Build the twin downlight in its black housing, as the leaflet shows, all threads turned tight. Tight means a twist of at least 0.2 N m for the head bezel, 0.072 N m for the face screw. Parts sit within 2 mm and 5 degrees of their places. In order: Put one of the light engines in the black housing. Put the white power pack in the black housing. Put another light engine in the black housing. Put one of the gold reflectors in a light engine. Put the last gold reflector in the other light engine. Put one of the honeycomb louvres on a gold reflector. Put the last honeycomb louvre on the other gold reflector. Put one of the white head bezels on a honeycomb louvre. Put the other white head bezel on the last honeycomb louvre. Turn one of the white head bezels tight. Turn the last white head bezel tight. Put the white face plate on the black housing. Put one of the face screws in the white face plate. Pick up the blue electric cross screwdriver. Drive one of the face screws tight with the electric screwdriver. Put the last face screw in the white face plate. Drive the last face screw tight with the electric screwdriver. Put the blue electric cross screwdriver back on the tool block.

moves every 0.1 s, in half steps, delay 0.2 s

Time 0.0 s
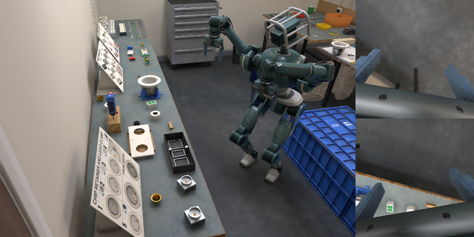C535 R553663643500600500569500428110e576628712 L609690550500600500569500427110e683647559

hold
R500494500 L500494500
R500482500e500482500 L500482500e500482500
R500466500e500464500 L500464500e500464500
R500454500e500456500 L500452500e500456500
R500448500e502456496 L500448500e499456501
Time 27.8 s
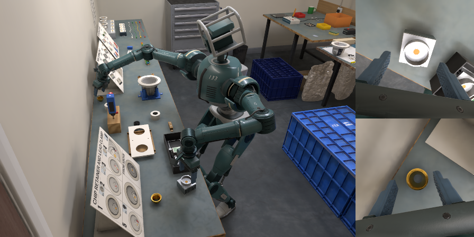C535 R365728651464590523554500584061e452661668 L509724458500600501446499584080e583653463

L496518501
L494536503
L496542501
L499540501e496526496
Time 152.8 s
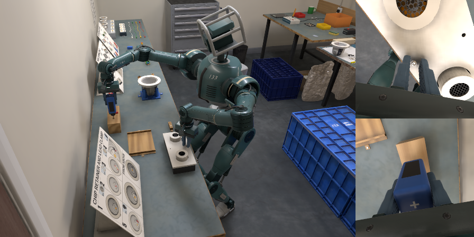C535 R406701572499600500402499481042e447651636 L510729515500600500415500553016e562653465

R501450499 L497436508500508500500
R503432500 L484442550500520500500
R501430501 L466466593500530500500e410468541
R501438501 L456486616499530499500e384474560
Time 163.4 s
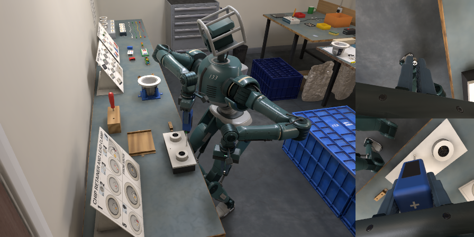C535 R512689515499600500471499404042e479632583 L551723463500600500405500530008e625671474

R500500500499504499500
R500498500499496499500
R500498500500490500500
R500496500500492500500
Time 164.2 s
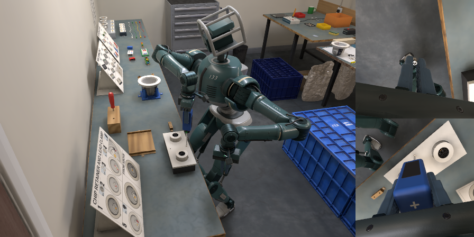C535 R512689515500600499476499403042e478632583 L551723463500600500405500530008e625671474

hold
hold
R500468500500502500500 L476488519500510500500
R497438506500506500500 L451476539500518500500
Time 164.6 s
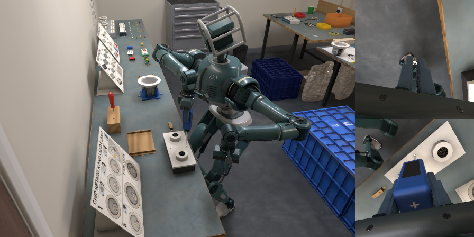C535 R511687515500600499476499403042e479631583 L551723463500600500405500530008e625671474

R476434536500512500500 L429466556500526500500
R453448567500516500500e460464569 L416462568500532500500
R437468588499516499500e444472589 L407462574500534500500e400444467
R430486596501514499500e439488596 L409470575501532501500e391442475
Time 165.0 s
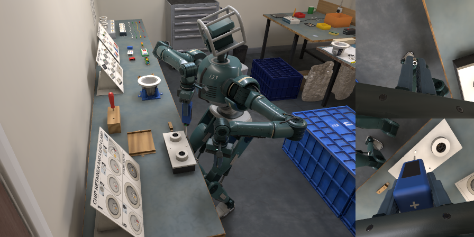C535 R509678518499600499471499404042e478627587 L542718470500600500409500541008e616666469

R430500599503512500500e442500599 L406484575501534501500e385448486
R432504600503512500500e449504604 L404498576501536501500
R432510600501514499500e454510607 L406512575500536500500
R430514599501514499500e461518606 L406524575500534500500
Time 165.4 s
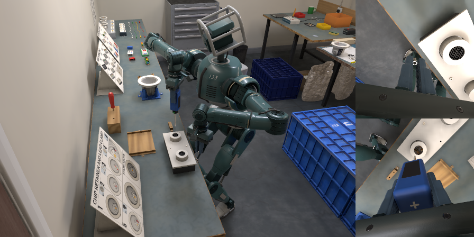C535 R495674538500600499461499408042e465624608 L521712487500600500423501564008e592654463

R432518597503512500500e470524606 L406532572501534501500
R436520593503512500500e478528601 L412538567501532501500
R448516574500510500500e486526583 L437540549501522501500
R464512552501508499500e493518558 L462536529500514503500
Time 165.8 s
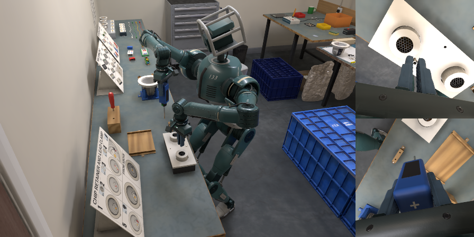C535 R479677560500600500452500412042e456627632 L500717503501600499443501582008e564649466

R482506527 L484522509
L496508501
hold
hold
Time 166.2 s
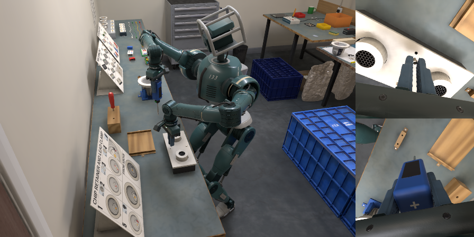C535 R471680572501600500447501415042e454632645 L491724511501600499453501588008e551652470

hold
L499504499
L496508498
L496510498
L496510498
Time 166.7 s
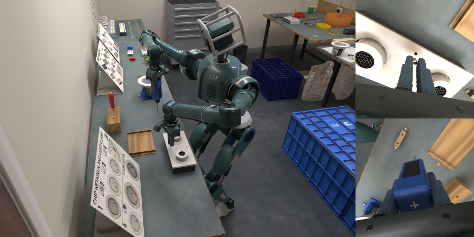C535 R471680572501600501447501415042e454632645 L490724511500600499453501588008e551652470

L497510500
L499510501
L500510500
L500510500
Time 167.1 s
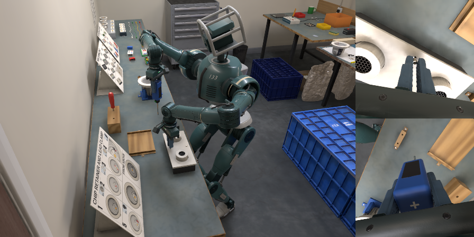C535 R471680572501600501447501415042e454632645 L489726511500600499453501588008e550653470

L500510500
L500510500
hold
hold
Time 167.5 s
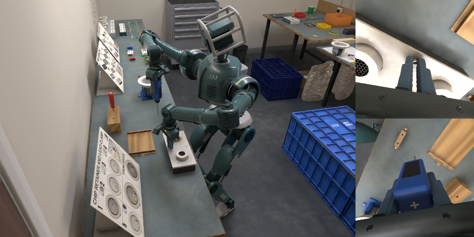C535 R471680572501600501447501415042e454632645 L489728511500600499453501588008e549654470

hold
L501502499500500500508
hold
hold
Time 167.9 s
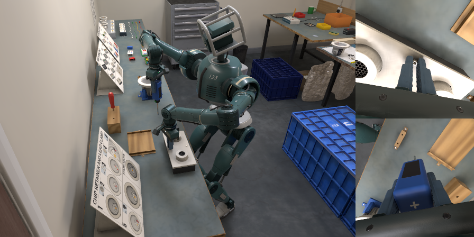C535 R471680572501600501447501415042e454632645 L489729511500600499453500588008e549654470

hold
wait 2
R508488471 L500466500
R518478440 L507434496
R528472412 L541440468
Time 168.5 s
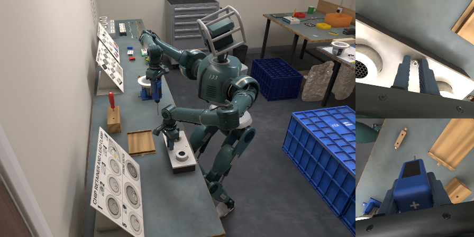C535 R471679571501600501447501415042e454632645 L489729511500600499453501588016e549655470

R532474395499500501500 L579464439
R535482384e531478388 L597482422
R537490383499502501500e539486386 L603494420
R535498384e545498386 L603502420
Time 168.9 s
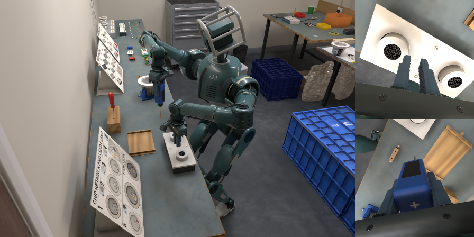C535 R477674551500600501447501415042e457627626 L501717502499600499453500588016e562651466

R535508384e549510388 L603508420
R534520385e554518393 L603510420
R532532395e554528402 L604514421
R523538425e540530431 L603518420
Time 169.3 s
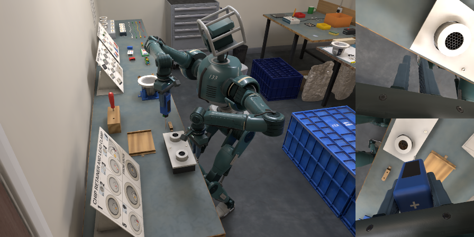C535 R485675525500600501446501416042e467627601 L523718484499600500453500588016e592657463

R512538457e522522461 L598520424
R502522482 L579518439
L559514455
L531510475500500497500
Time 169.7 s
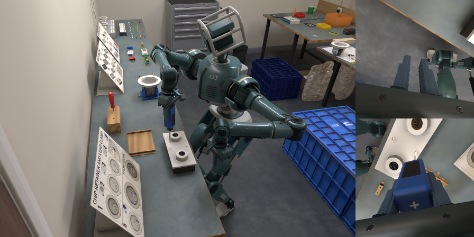C535 R490683511500600500446500416042e476632585 L545721467499600500453500588016e619668470

L510504491
hold
R500498500
R500500500
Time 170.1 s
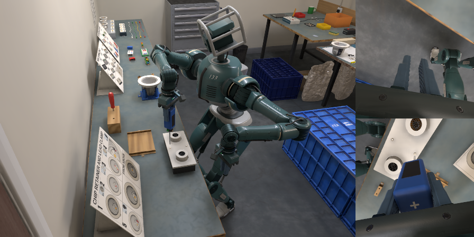C535 R490683511500600500446500416042e476633585 L551723463500600500453500588016e625671474

R502510496
R503520494
R503520497
R501514499
R500510500
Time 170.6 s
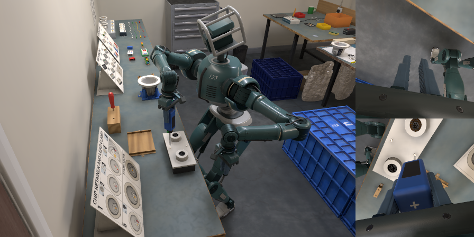C535 R490686510500600500446500416042e476634584 L551723463500600500453500588016e625671474

R500510500
R500514500
R500520500
hold
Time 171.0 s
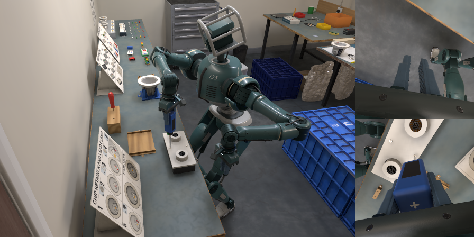C535 R490688510500600500446500416042e475635584 L551723463500600500453500588016e625671474

hold
R499522499
hold
hold
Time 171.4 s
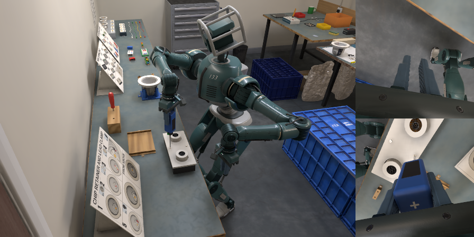C535 R490688510500600500446500416042e475635584 L551723463500600500453500588016e625671474

hold
hold
hold
R500522500
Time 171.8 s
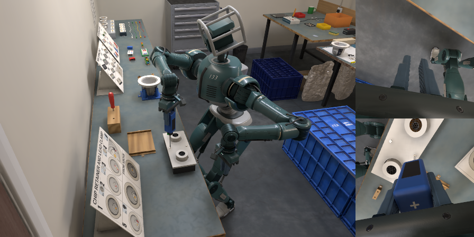C535 R490688510500600500446500416042e475635584 L551723463500600500453500588016e625671474

hold
R500522497
hold
hold
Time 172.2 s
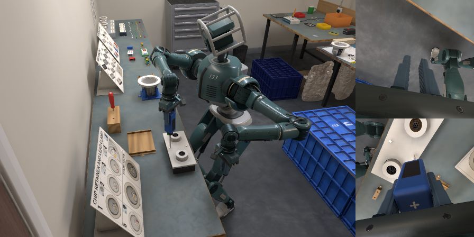C535 R490689510500600500446500416042e475635584 L551723463500600500453500588016e625671474

R500522500
hold
hold
R499522499
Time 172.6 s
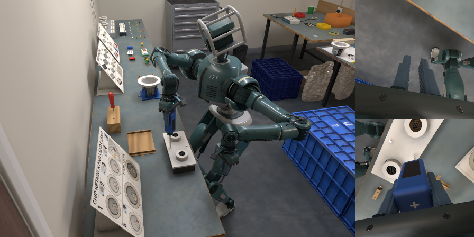C535 R490689510500600500446500416042e475635584 L551723463500600500453500588016e625671474

hold
hold
hold
hold
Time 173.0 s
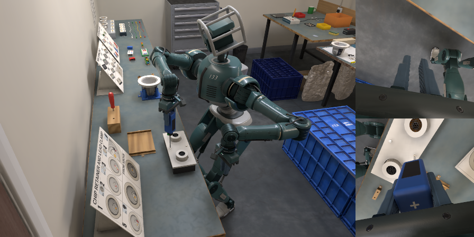C535 R490689510500600500446500416042e475635584 L551723463500600500453500588016e625671474

hold
hold
hold
hold
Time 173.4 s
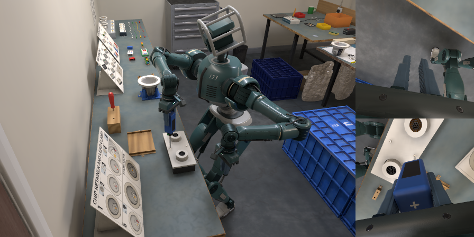C535 R490689510500600500446500416042e475636584 L551723463500600500453500588016e625671474

hold
hold
hold
R500508500
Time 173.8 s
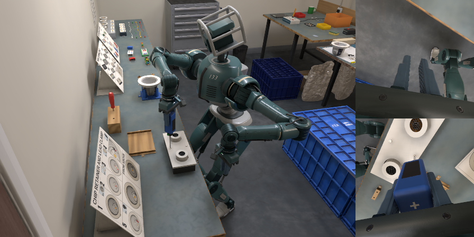C535 R490690510500600500447500415042e475636584 L551723463500600500453500588016e625671474

R500500500
R500500500500498500500
R500498500500492500500
R500496500500492500500
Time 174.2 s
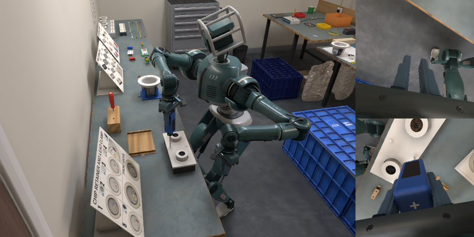C535 R490690510500600500448500414042e475636584 L551723463500600500453500588016e625671474

R500494500
R500490500
R500486500
hold
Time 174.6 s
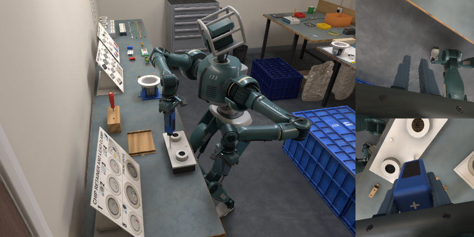C535 R490689510500600500452500412042e475636584 L551723463500600500453500588016e625671474

hold
hold
R501466499500504500500
R496436504500512500500
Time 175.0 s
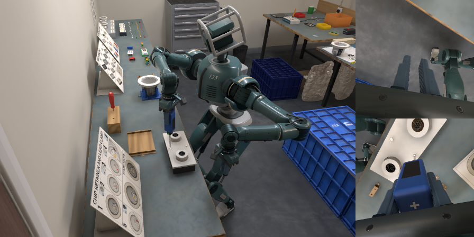C535 R490688510500600500452500412042e475635584 L551723463500600500453500588016e625671474

R469428525500524500500
R437438547500532500500
R415460561500528500500
R406482569500522500500
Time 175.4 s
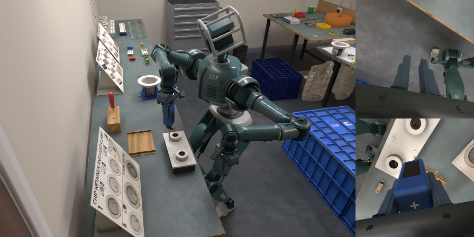C535 R488677512500600500444500417042e476631586 L551723463500600500453500588016e625671474

R402494573500522500500e451494574
R400498575500524500500e458496573
R402498573500526500500e463502569
R402498573501526501500e469506564
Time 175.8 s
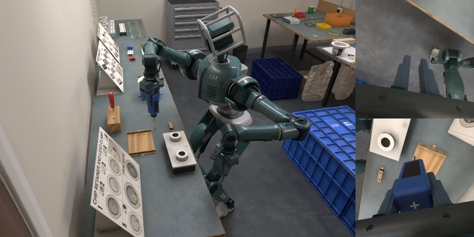C535 R467672527500600500429500430042e466628601 L551723463500600500453500588016e625671474

R402498573503524500500e475508558
R402498573500524500500e476510554
R402498573500524500500e481510550
R402498573500524500500e484510542
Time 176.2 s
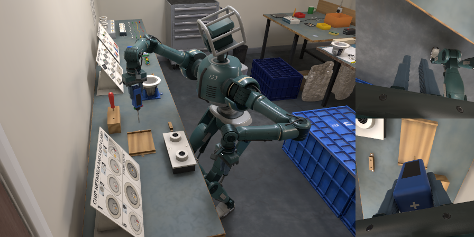C535 R445672543500600500417500445042e458629616 L551723463500600500453500588016e625671474

R402498571500522500500e487512533
R402502571500520500500e490514525
R405510571501524501500
R413518565501528501500
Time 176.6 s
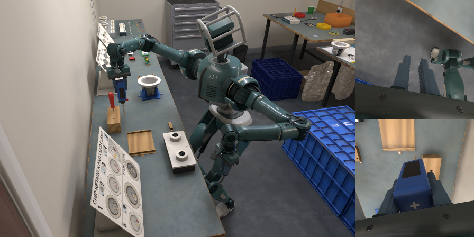C535 R423672559501600500408501461042e454632625 L551723463500600500453500588016e625671474

R447534540500522500500
R482548513500512500500
R500532500501506501500
hold
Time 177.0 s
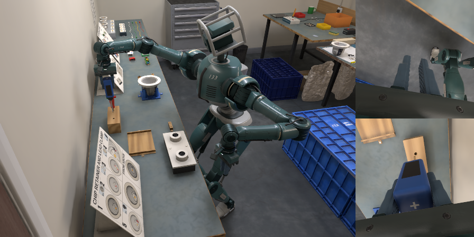C535 R405677572501600500402501478042e452637629 L551723463500600500453500588016e625671474

R501496499499500501500
hold
hold
R501512499
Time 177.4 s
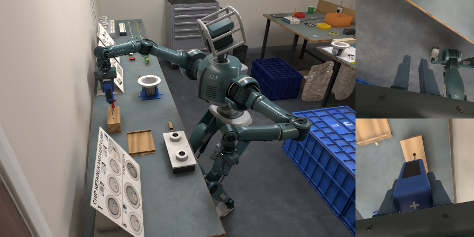C535 R405681572500600500402500481042e451638630 L551723463500600500453500588016e625671474

R503526500
R503526500
R501518501
R500520500
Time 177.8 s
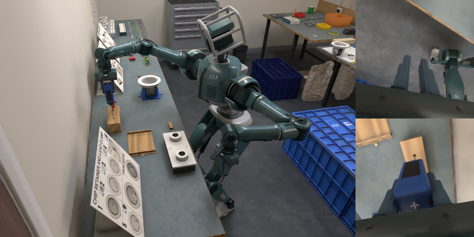C535 R405684572500600500402500481042e450639631 L551723463500600500453500588016e625671474

R500528500
R500540500
R500548500
R500546500
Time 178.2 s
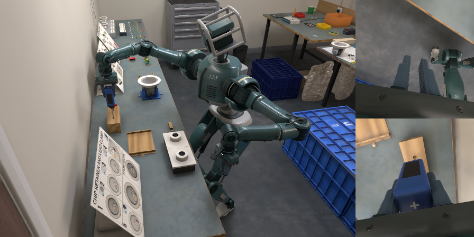C535 R405690572500600500402500481042e449641633 L551723463500600500453500588016e625671474

R500538500
R501524499
R501512499
R501504499
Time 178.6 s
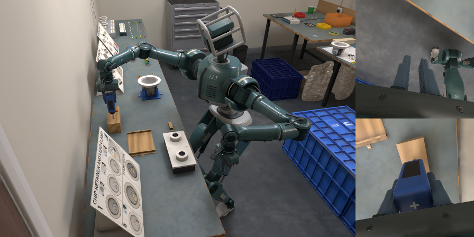C535 R405700572500600500402500481042e448646634 L551723463500600500453500588016e625671474

hold
hold
R500502500500500500514
hold
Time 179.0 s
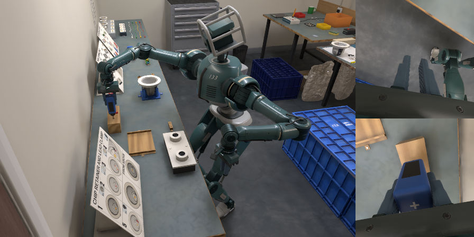C535 R405702572500600500402500481042e448646634 L551723463500600500453500588016e625671474

hold
hold
hold
hold
R500472500500500500540 L500500500500500500540
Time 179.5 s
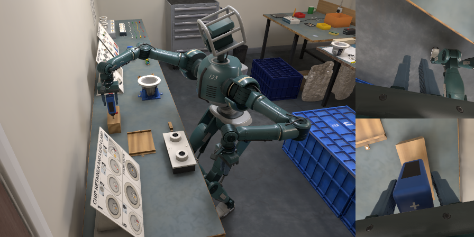C535 R405702572500600500402500481056e448646634 L551723463500600500453500588016e625671474

R500442500500500500540 L500500500500500500540
R501414499500500500540 L500500500500500500540
R500404500500500500540e515456478 L500500500500500500540
R500416500500500500535 L500500500500500500540
